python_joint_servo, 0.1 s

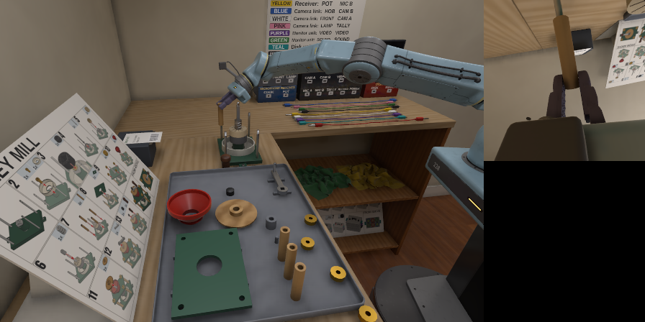R joints 9 75 -44 40 82 71 74, 863 -188 146, 73 37 -58, -45 89 0, 17. Torso joints 582. Camera 710 713 451, 8 -86 -50, -100 -9 0
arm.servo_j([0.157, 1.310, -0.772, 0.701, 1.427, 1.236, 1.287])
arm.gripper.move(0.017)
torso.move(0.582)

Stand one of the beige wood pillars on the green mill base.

arm.servo_j([0.162, 1.350, -0.736, 0.710, 1.460, 1.195, 1.240])
arm.gripper.move(0.014)
